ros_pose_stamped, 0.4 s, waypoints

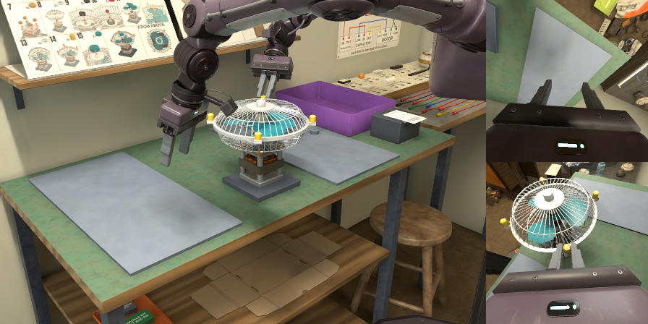R 559 -88 208, 0 74 -67, 100 1 0, 15. L 609 337 198, 29 -2 -96, 9 100 0, 60. Base. Camera 144 1151 589, 33 -85 -41, -93 -36 -1
right_pose: {position: {x: 0.5585, y: -0.0880, z: 0.2078}, orientation: {x: -0.644, y: -0.648, z: -0.288, w: 0.288}}
right_gripper: {position: 0.0145}
left_pose: {position: {x: 0.6091, y: 0.3366, z: 0.1980}, orientation: {x: 0.043, y: 0.988, z: -0.005, w: 0.149}}
left_gripper: {position: 0.0599}
base: {forward: 0.0000, left: 0.0000, turn_left: 0.000}

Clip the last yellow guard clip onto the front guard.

right_pose: {position: {x: 0.5585, y: -0.0880, z: 0.2038}, orientation: {x: -0.644, y: -0.647, z: -0.289, w: 0.287}}
right_gripper: {position: 0.0000}
left_pose: {position: {x: 0.6087, y: 0.3365, z: 0.1978}, orientation: {x: 0.043, y: 0.988, z: -0.005, w: 0.149}}
base: {forward: -0.0001, left: -0.0006, turn_left: 0.000}
